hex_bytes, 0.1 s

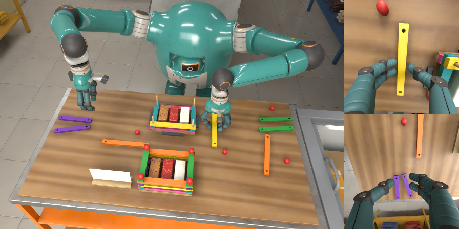R -283 686 675, 0 100 0, -10 0 -99, 31, tips 0 -25 146, 12 23 147, -12 23 147. L 169 805 665, 2 100 -1, -99 2 10, 23, tips 0 21 145, 12 -18 146, -12 -19 146. Base. Camera 839, 0 74 67, 100 0 0

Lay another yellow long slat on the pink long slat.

800800800800800800C0E80080080080080080080080080080580280B800800800E268007E68028008147FE8008147FE800800800
